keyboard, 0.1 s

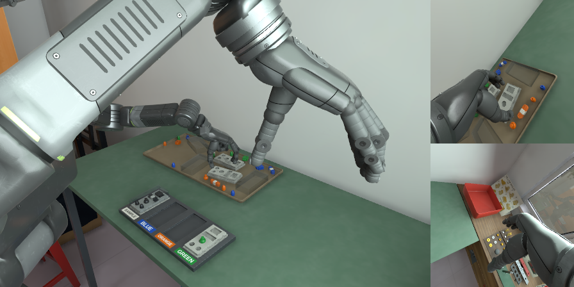R 100 189 333, 0 100 0, 99 0 -14, 96, tips 15 -12 123, 21 106 124, 4 106 125, -13 107 122, -28 104 102. L 8 581 1016, 2 100 0, -93 2 -36, 65, tips 15 -7 124, 24 -87 125, 6 -87 125, -10 -40 66, -21 -39 60. Base. Camera 661, -1 45 89, 100 3 0

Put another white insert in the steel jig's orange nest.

L> d5 w26 q5
